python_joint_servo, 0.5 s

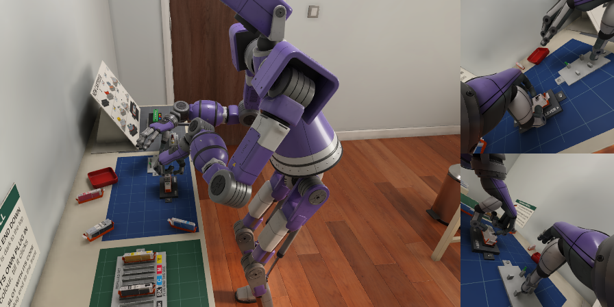R joints 11 19 9 102 91 -58 -75, 435 -165 73, 41 50 -77, 49 59 64, 96, tips 15 -12 123, 21 106 124, 4 106 125, -13 107 122. L joints 51 17 -77 114 -5 -96 78, 376 -38 38, 5 0 -100, -100 -2 -5, 13, tips 18 -27 106, 17 -67 108, 6 -43 74, -10 -40 66. Torso joints 480. Base. Camera 360 1001 773, -16 -84 -52, -98 17 4
right.servo_j([0.185, 0.335, 0.162, 1.785, 1.590, -1.006, -1.302])
right.gripper.move(0.096)
right.move_thumb(0.015, -0.012, 0.123)
right.move_index(0.021, 0.106, 0.124)
right.move_middle(0.004, 0.106, 0.125)
right.move_ring(-0.013, 0.107, 0.122)
left.servo_j([0.882, 0.300, -1.336, 1.986, -0.088, -1.669, 1.354])
left.gripper.move(0.013)
left.move_thumb(0.018, -0.027, 0.106)
left.move_index(0.017, -0.067, 0.108)
left.move_middle(0.006, -0.043, 0.074)
left.move_ring(-0.010, -0.040, 0.066)
torso.move(0.480)
base.move(0.000, 0.000, 0.000)

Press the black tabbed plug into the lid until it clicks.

left.servo_j([0.889, 0.298, -1.327, 1.981, -0.079, -1.666, 1.347])
left.move_thumb(0.017, -0.027, 0.106)
left.move_index(0.018, -0.066, 0.108)
left.move_ring(-0.010, -0.040, 0.065)
